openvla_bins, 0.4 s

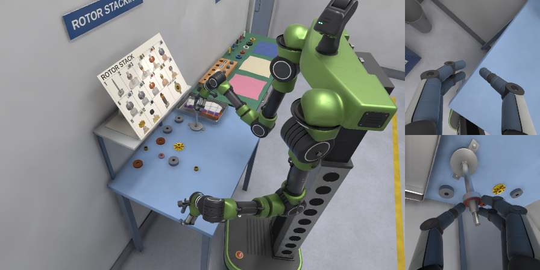R -39 -162 1589, -45 78 44, 27 58 -77, 24, tips 0 -21 145, 12 24 147, -12 16 145. L -79 343 1143, -49 59 64, -13 -78 62, 24, tips 0 21 146, 12 -20 147, -12 -20 146. Base. Camera 1153, 2 -71 -70

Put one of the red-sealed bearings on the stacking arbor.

128 134 134 128 128 128 18 128 128 128 128 129 129 128 128 128 128 128 128 128 128 128 49 128 128 128 128 128 128 128 128 128 128 128 128
